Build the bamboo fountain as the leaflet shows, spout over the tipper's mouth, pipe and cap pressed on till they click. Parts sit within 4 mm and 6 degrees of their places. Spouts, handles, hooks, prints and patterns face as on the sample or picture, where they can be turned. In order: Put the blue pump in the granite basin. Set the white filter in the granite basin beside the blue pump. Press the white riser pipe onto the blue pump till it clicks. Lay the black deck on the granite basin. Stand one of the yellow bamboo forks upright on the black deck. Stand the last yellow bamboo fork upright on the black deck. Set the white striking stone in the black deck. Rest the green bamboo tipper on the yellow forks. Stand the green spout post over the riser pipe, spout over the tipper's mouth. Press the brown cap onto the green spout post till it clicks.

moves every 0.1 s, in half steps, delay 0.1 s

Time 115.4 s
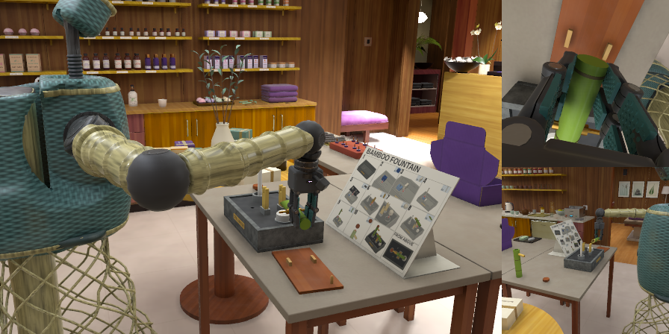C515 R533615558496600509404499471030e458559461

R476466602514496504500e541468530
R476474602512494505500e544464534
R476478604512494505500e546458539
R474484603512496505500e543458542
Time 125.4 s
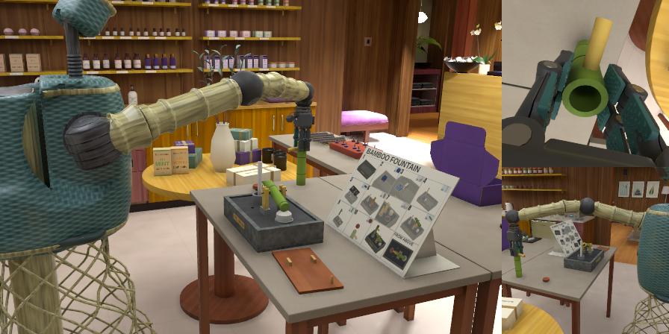C515 R554609746499600501470499596037e495537641

R499484498
R495468491
R484450466500496500500
R472442439500488500500e515418425
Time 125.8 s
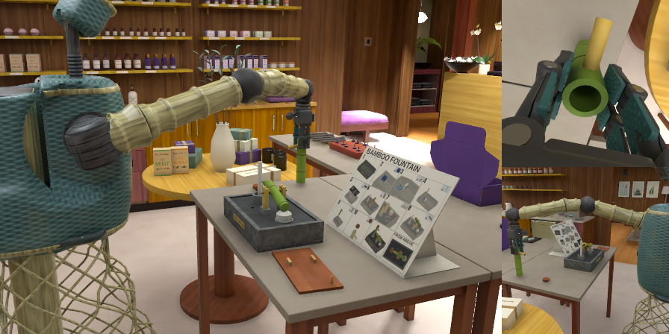C515 R552602741499600501468499595037e496531637

R467440423500478500500e517412405
R463444419498470501500
R464448420500464503500
R465452422500462503500
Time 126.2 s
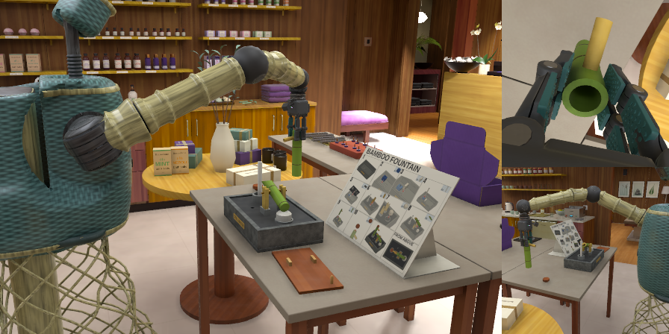C515 R545592726500600501450499587037e499514616

R464452420498462501500
R461452420498462501500
R463452422498462501500
R465454422500464503500
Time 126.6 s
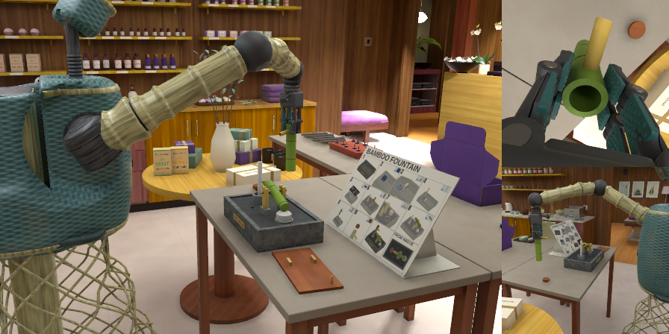C515 R538582709500600500428500570037e500505596

R465454422500464503500
R464454420498462501500
R463452422498462501500
R463454422498462501500
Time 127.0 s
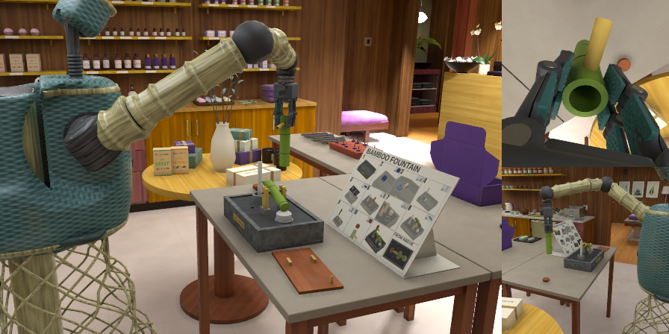C515 R529570690500600501411499545037e500499576

R465454422498462501500
R465454422498462501500
R464454420498462501500
R463454422498462501500
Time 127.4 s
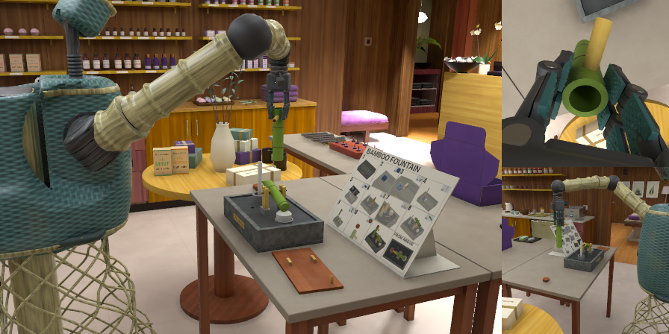C515 R523562676500600500402500521037e497497557

R464454423498462501500
R465456422498462501500
R463458419498462501500
R463464419498464501500
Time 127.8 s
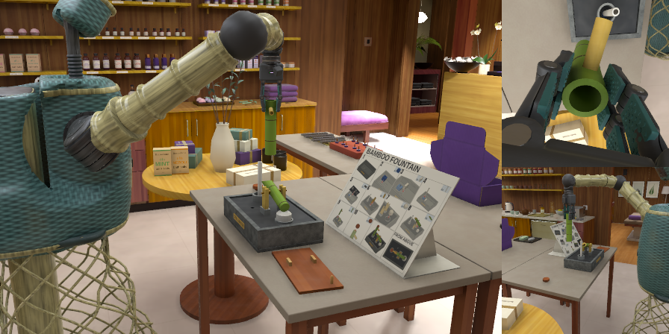C515 R515553659500600500400500494037e493497540

R465472425498466501500
R470484434498470501500
R477502451498478501500
R484512469498484501500
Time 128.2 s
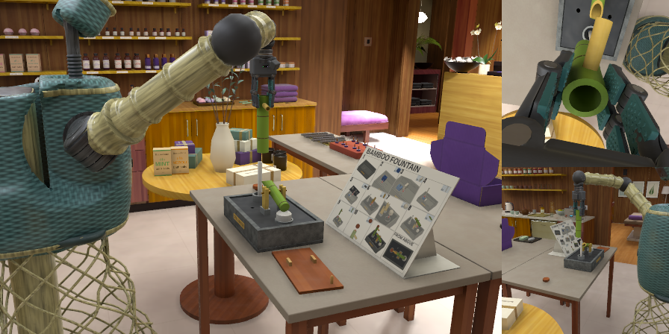C515 R508549644500600500404500472037e490500525

R493516485498488501500
R496516495498492501500
R500510500
hold
